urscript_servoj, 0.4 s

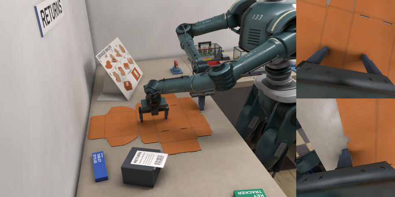R joints 77 19 -112 110 69 -70 6, 324 -35 12, 0 0 -100, 100 0 0, 0. L joints 68 11 -88 48 97 -60 -60, 571 17 18, 0 -42 -91, -100 0 0, 105. Torso joints 447. Base. Camera 674 1203 681, -6 -90 -43, -99 11 -8
servoj([1.3480, 0.3389, -1.9611, 1.9138, 1.1996, -1.2192, 0.1102]) # right
rq_move(255) # right
servoj([1.1928, 0.1933, -1.5300, 0.8391, 1.7006, -1.0550, -1.0488]) # left
rq_move(11) # left
set_torso([0.447])
set_base([0.000, 0.000, 0.0000])

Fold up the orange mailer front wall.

servoj([1.3775, 0.3376, -1.9845, 1.9480, 1.1360, -1.2144, 0.1666]) # right
rq_move(254) # right
servoj([1.1746, 0.1815, -1.5392, 0.8196, 1.6892, -1.0342, -1.0567]) # left
rq_move(12) # left
set_torso([0.446])
